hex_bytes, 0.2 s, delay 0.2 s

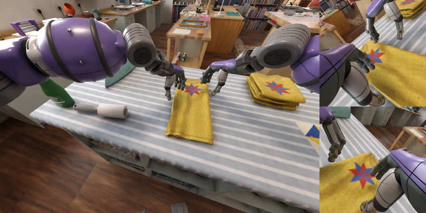R 202 279 354, -16 99 0, -26 -4 97, 61, tips 15 9 124, 21 85 125, 4 85 125, -13 86 121. L 63 280 321, 15 99 -8, -67 5 -74, 61, tips 14 -9 124, 21 -85 125, 4 -85 125, -13 -85 121. Base. Head -9 49. Camera 360, 0 75 66, 100 0 0

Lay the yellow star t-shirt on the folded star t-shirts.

81F7B18617EB7FC9025CC8008008008008008008008008008008008007ED79D85781E7DE7015BB800800800800800800800800800800800800800800800800800
